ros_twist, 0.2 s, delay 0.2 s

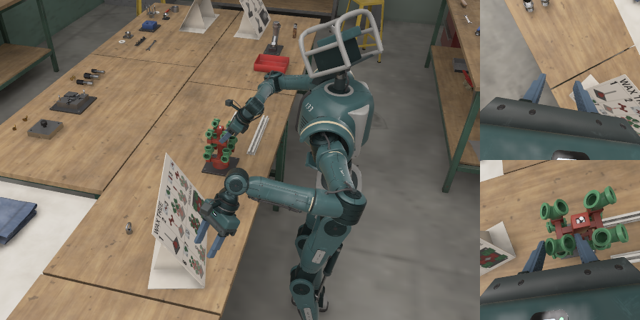R 463 -97 197, 60 -5 -80, -6 -100 1, 55. L 341 644 336, 34 37 -86, 75 -66 1, 54. Base. Camera 79 1483 1283, 16 -79 -60, -98 -20 1

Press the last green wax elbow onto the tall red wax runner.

right_twist: {linear: {x: 0.001, y: 0.000, z: -0.004}, angular: {x: 0.00, y: 0.00, z: 0.00}}
right_gripper: {position: 0.045}
left_twist: {linear: {x: 0.000, y: 0.000, z: 0.000}, angular: {x: 0.00, y: 0.00, z: 0.00}}
left_gripper: {position: 0.054}
cmd_vel: {linear: {x: 0.000, y: 0.000}, angular: {z: 0.00}}
